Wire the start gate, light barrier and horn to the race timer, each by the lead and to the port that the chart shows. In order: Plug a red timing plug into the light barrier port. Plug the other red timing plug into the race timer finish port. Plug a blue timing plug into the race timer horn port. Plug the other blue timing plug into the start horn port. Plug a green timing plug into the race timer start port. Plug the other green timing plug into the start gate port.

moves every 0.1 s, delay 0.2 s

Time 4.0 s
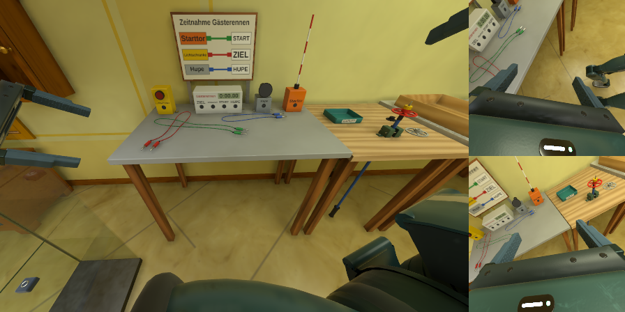C539 R593504323515545588596513477110e629537255 L429540314566560545526539411110e376561241

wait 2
R500498502501500500500
R499495506503500501500
R498492511506500502500
R498490515508500502500e500500500
R498486518510500502500e500498498
R497483520512499502500e499498501
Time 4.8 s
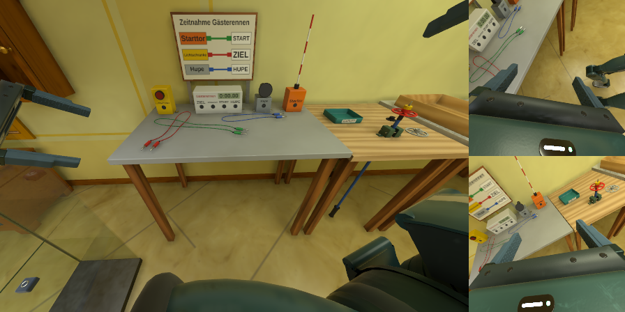C539 R593501328514537592596517478110e629537256 L429540314566560545526539411110e376561241

R495480522514498502500e499499504
R494477524515498501500e500498503
R493474525517497501500e500497501
R492473525519496500500e499499504
R489471524520495499500e500499504
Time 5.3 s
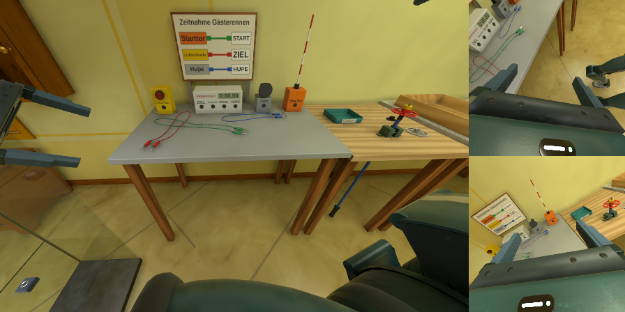C539 R590489341510512599596524487110e629536257 L429540314566560545526539411110e376562241

R485472523521493498500e500499502
R481473521521491496500e499498504
R476474518521489494500e499499507
R469476515521487493500e499498509
R462482512520484493500e499499510
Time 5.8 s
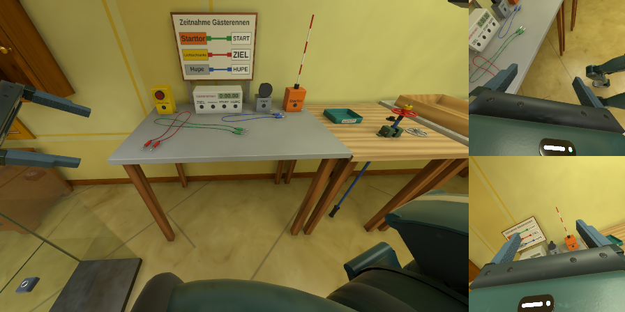C539 R582476351497479598598519507110e629536260 L429540314565560545526539411110e376561241

R456488509519481491500e499500512
R451497505517478489500e498500513
R447507501514477487500e497499514
R443518498511475485500e497502517
R440527496508473484500e495502522
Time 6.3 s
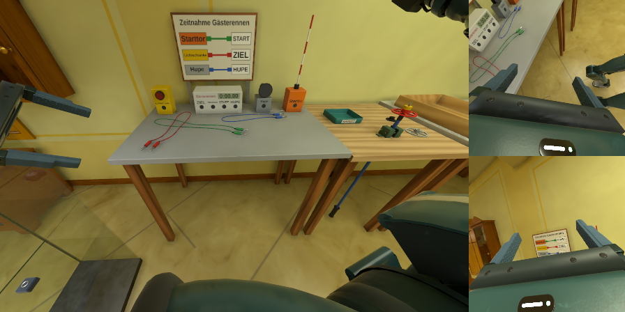C539 R559472356459454579590494543110e628535267 L429540314565560545526539411110e376561241

R437536493504470484500
R436546492500469482500
R440554490497469481500
R447563489494472480500
R455570488491475478500
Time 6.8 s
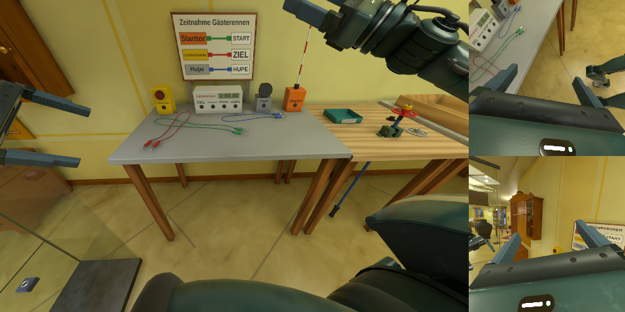C539 R526493353414471542550469581110e624538282 L429540314565560545526539411110e376561241

R463573488490478476500e485514529 Le500501500
R471575490489481475500
R479573490489485475500
R485572491489488475500
R491565492490490476500e486514518
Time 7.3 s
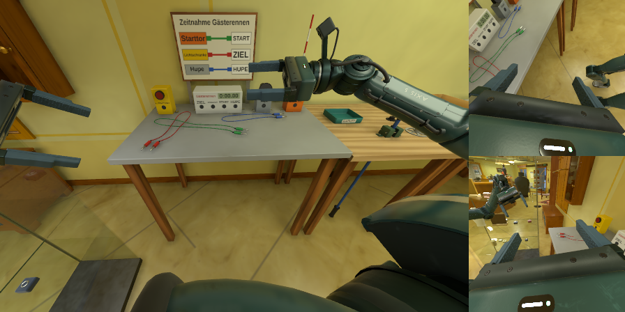C539 R507531347401515507503476597110e616545297 L429540314565560545526539411110e376562241

R496558494491492478500e485515517
R499552495492494480500e487512514
R501544496494496482500e488509512
R502536496495497485500e491507509
R503527497496498488500e492506507
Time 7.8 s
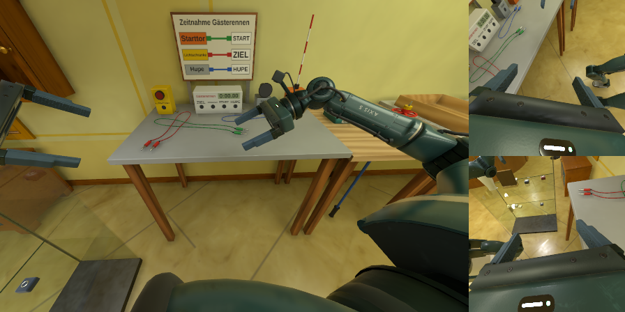C539 R505561344415551488484496599110e609551305 L429540314566560545526539411110e376562241

R503519499498499491500
R502511499499500495500
R501505499499500498500
hold
R500500500
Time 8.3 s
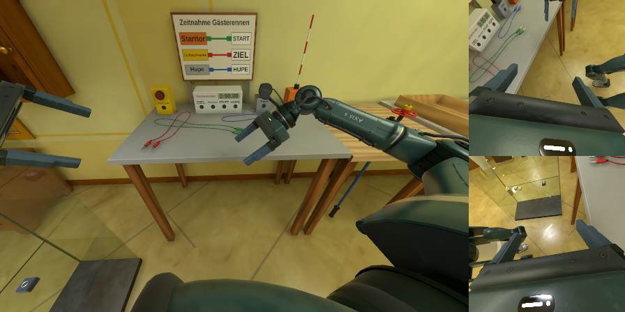C539 R506570343422561484482503598110e607553307 L429540314566560545526539411110e376562241

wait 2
B502498503
B506495508
B511490515
B516485523
B520481530
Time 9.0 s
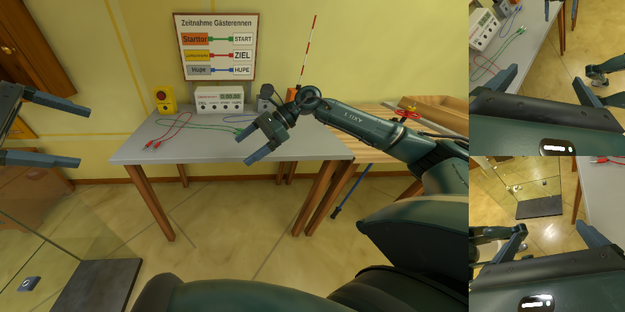C539 R506570343422561484482503598110e607553307 L429540314566560546526539411110e376562241

B525478536
B529474541
B533471546
B535469550
B538467554
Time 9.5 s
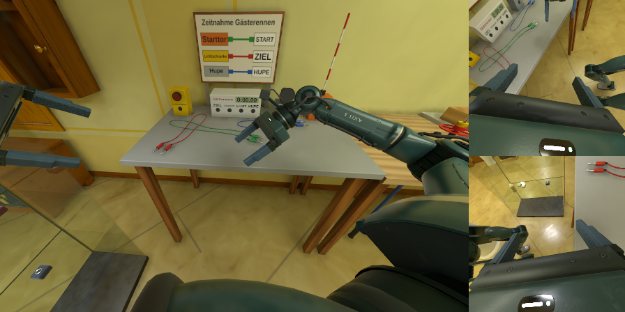C539 R506570343422561484482503598110e607553307 L429540314565560546526539411110e376562241

B540465557
B542464559
B542463560
B542463560
B542464559
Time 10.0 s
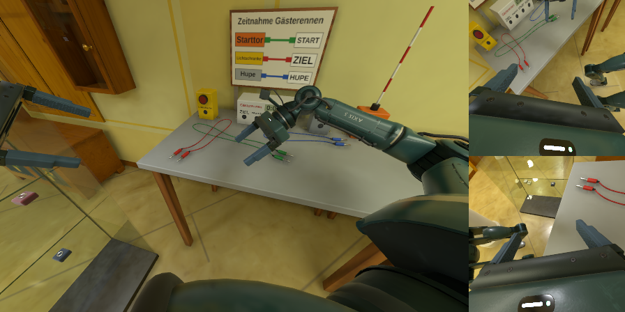C539 R506570343423561484482503598110e607553307 L429540314566560545526539411110e376562241

B541465557
B539467554
B536469551
B533471547
B529474542
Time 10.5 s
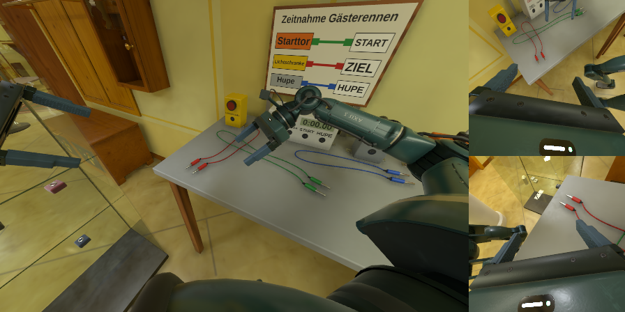C539 R506570343422561484482503598110e607553307 L429540314565560545526539411110e376562241

B525477536
B521481531
B517485524
B512489517
B506493510
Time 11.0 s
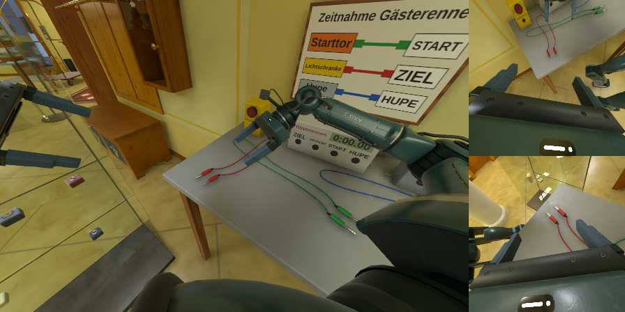C539 R506570343423561484482503598110e607553306 L429540314566560545526539411110e376562241

hold
hold
hold
hold
R500500500500500500460
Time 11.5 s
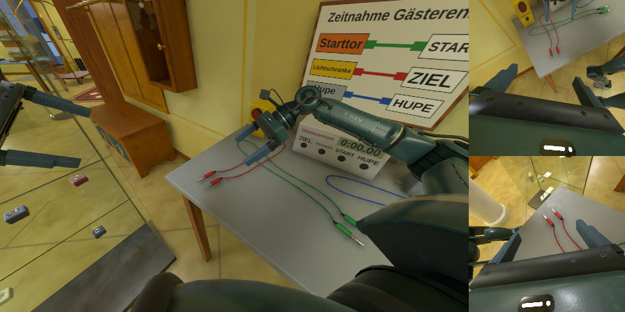C539 R506570343422561484482503598110e607553307 L429540314566560545526539411110e376562241

R498501500500499500460
R494505501500496500460
R489509503501492499460
R484513504501489499460
R479516505501486499460
R477518506502484499460
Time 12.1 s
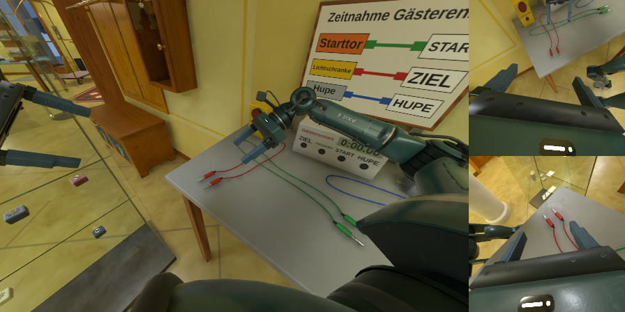C539 R503573344424562478474502597077e601556312 L429540314565560545526539411110e376562241

R476519506502484499467
R477519505502484499500
R478518505502485499500
R482515505502487499500
R486511504501491499500
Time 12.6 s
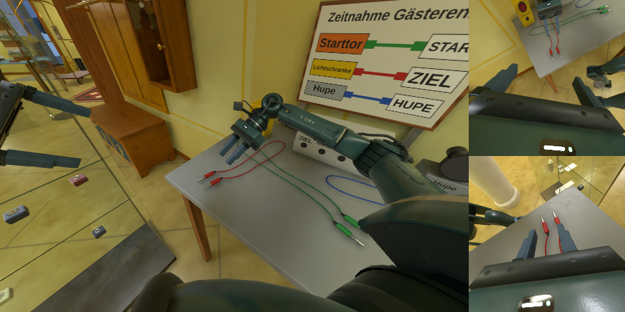C539 R491583347435564459447501585032e581562323 L429540314565560545526539411110e376562241

R492506502501495500500
hold
hold
R500500500
hold
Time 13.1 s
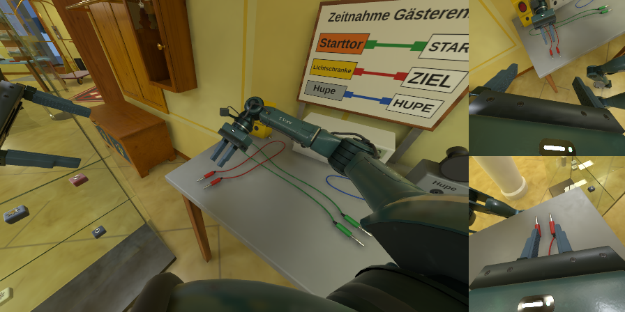C539 R486587348440565453438500578030e574563325 L429540314565560545526539411110e376562241

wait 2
R500501501
R499504503
R499506505500499500500
R499507507
R499506507
R499504504
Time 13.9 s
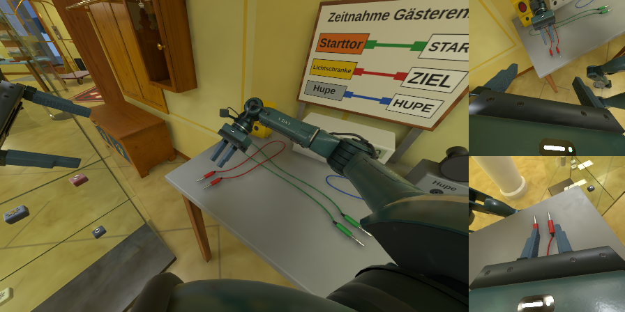C539 R485589350441565452437500578030e573563325 L429540314566560545526539411110e376562241

R499502502
hold
hold
hold
R499501499
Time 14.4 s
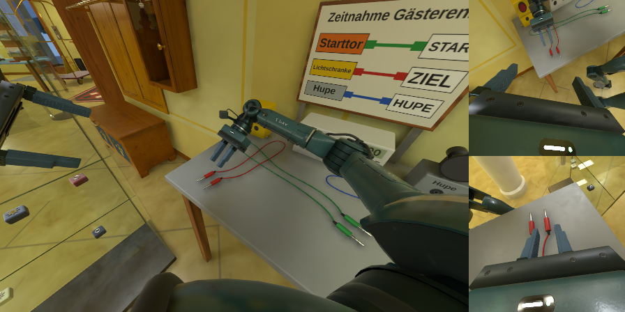C539 R485590351441565452437500578030e572564326 L429540314566560545526539411110e376562241

R498502499
R494507496
R490511494
R489514492
R490514492
R491513493
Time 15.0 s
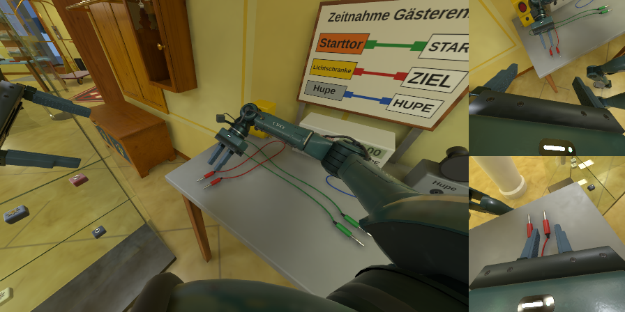C539 R481595348441565452437500578030e570566325 L429540314566560545526539411110e376562241

R493510495
R496506497
R499503498
hold
hold
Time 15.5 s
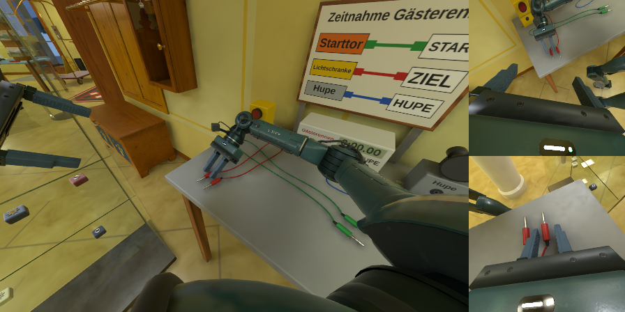C539 R479599346441565453437500578031e569568325 L429540314566560545526539411110e376562241

R500501500499500500469
hold
hold
R500501499
hold
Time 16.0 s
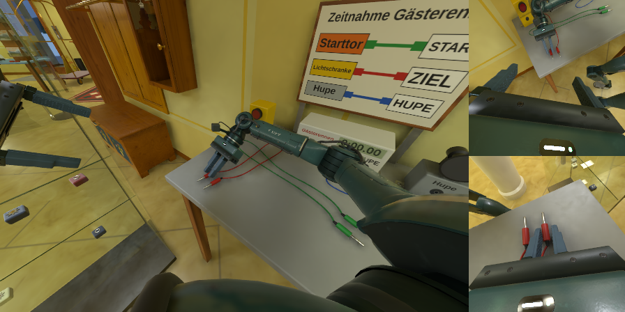C539 R479599346440564452437500578013e569568325 L429540314566560545526539411110e376562241

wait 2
R500500500
R500496500
R500490500500501499500
R501484502500504499500
R503483504500508500500
R505485507499512500500
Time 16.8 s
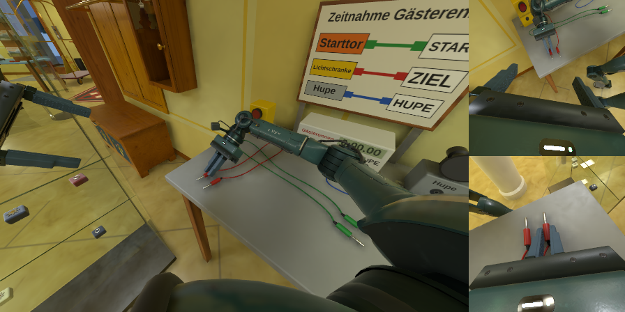C539 R478596346440565453438501579013e570566325 L429540314566560545526539411110e376562241

R506489509499516499500
R506492510498519499500
R506494510498520499500
R507494511498520500500
R507494511499519500500
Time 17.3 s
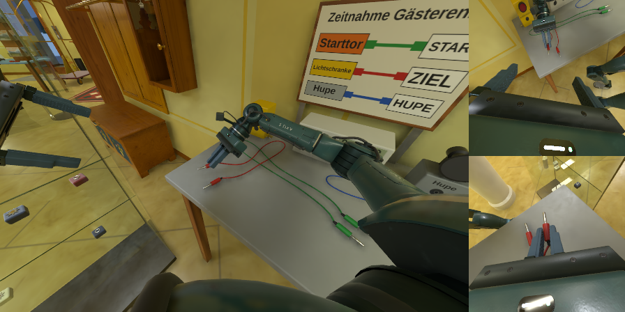C539 R481590351431565469461503592013e580564323 L429540314566560545526539411110e376562241

R507494511499519499500
R507494510498520499500
R507493511498520500500
R507494511498520500500e516489494
R507494511498519500500
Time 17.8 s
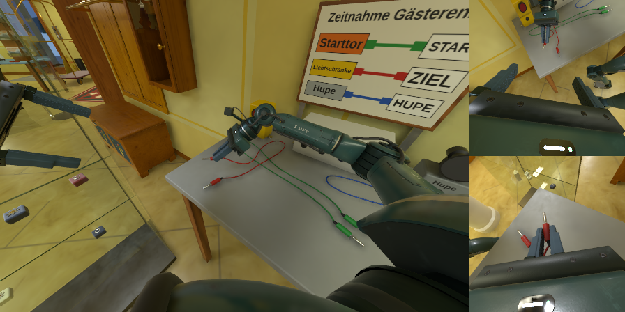C539 R485586357424565496500506600013e589561319 L429540314566560545526539411110e376562241

R508494510498519500500
R508494510498520500500
R508494511498520500500
R507494511498520500500
R508494511498520500500
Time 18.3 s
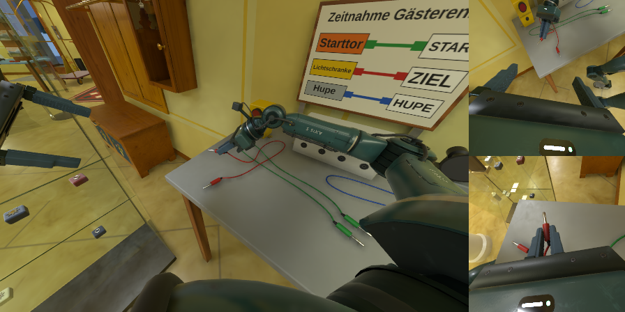C539 R490583363427565521535509593013e595557316 L429540314566560545526539411110e376562241

R508494511499520500500
R508495511499520500500
R508497510498520501500
R508498510498520501500
R508500511498520501500
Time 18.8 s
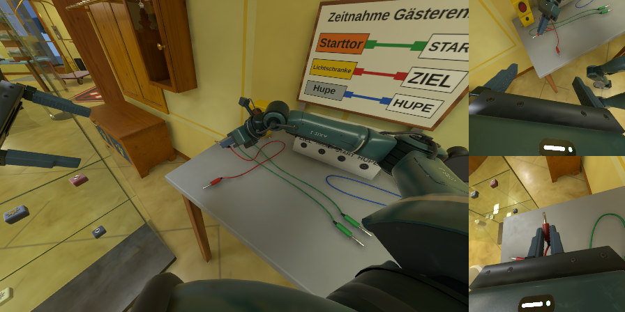C539 R493580368438566542563511577013e596555316 L429540314566560545526539411110e376562241

R507501511499520501500
R508502510499520501500
R508502510499520501500
R508503511499520502500
R509503511499520502500
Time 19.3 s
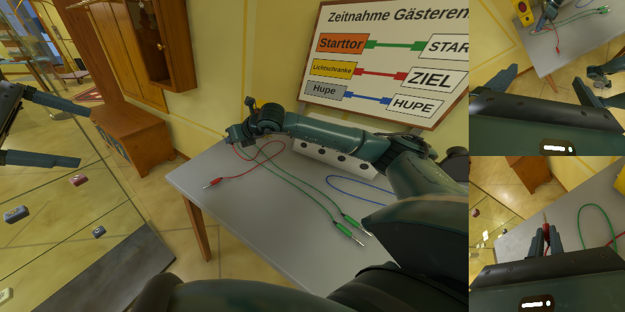C539 R498580374457566561588515546013e593557318 L429540314566560545526539411110e376562241

R509502510499519501500
R509501510499519501500
R508502510499520502500e486502507
R508502510500520502500e483500508
R508502510500520501500
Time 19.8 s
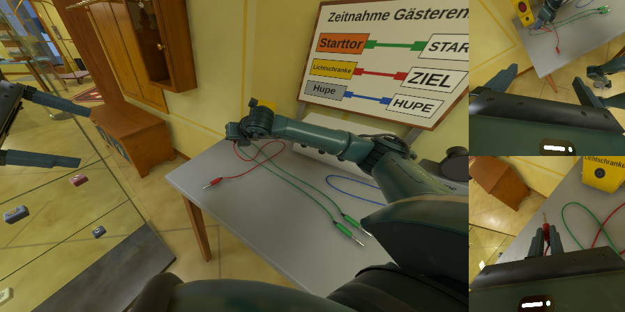C539 R503582379479566572598519512013e586559321 L429540314566560545526539411110e376562241

R509502510500520501500
R509502510500520502500
R508502509500519502500
R508502509500519501500e482497507
R508502509500520501500e483489508
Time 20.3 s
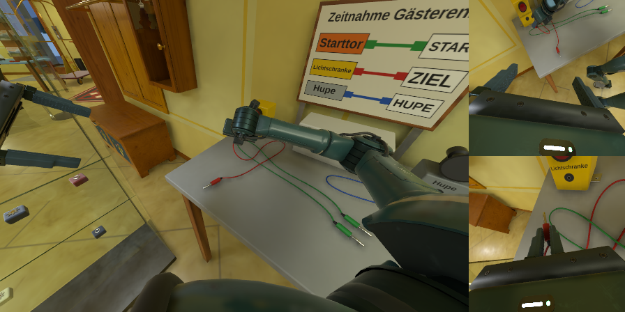C539 R507583384501566575596521480013e577561325 L429540314565560545526539411110e376562241

R510504511500519502500e486487507
R512508513500518502500e487488506
R513512515500516502500e491491504
R512513516501513502500e493492503
R511512513501508501500e497493502
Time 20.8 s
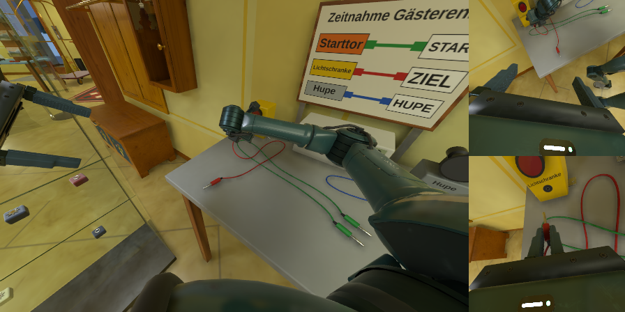C539 R513586390526566570581524447013e569555328 L429540314565560545526539411110e376562241

R507507508500504501500e500495501
R503503503500502500500e499496501
R500501501500501500500
hold
hold
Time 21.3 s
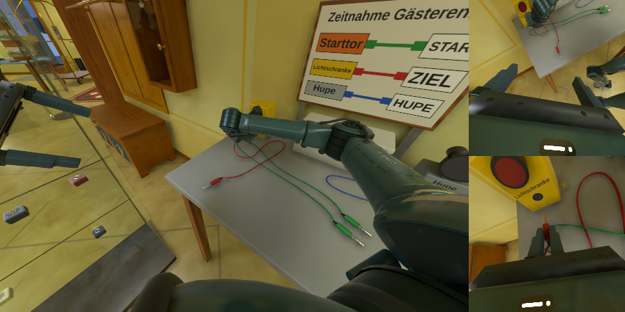C539 R516589394532566568576526440013e568553329 L429540314566560545526539411110e376562241

hold
R501500502
R503499505501500500500
R505498510502501499500
R506498514502502498500
R507498516502502498500
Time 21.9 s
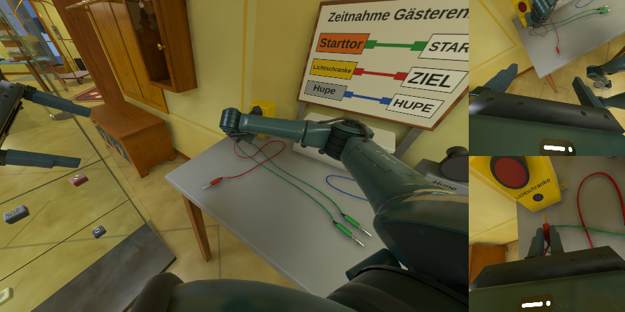C539 R517589396533565569575526440013e568553329 L429540314566560545526539411110e376562241

R507498515502501499500
R508499513502501499500
R507499511
R505500507
R504499505
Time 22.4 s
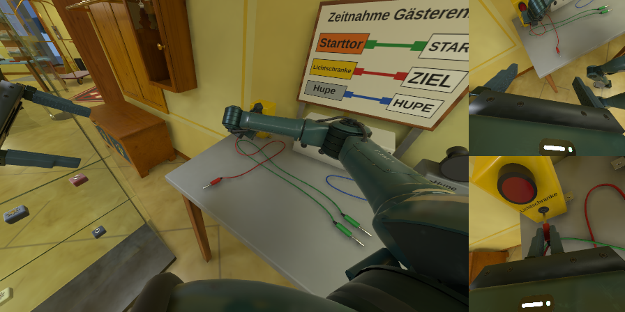C539 R521589403536562570575526439013e567552329 L429540314566560545526539411110e376562241

hold
hold
hold
R504500505
R508500510
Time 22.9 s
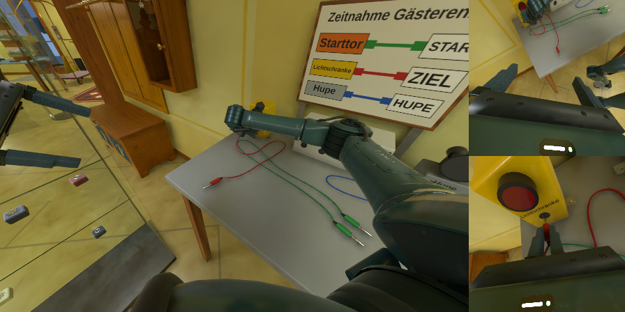C539 R522589405536562570574526438013e568552329 L429540314566560545526539411110e376562241

R510500513
R510500514
R511500515
R512500516
R510500514
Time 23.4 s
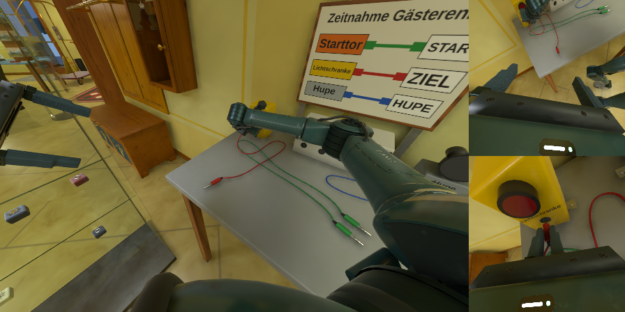C539 R525589408535564568575525438013e568552330 L429540314566560546526539412110e376562241

hold
R506500509
hold
R506500508
R504500505
R502500502
R500500500
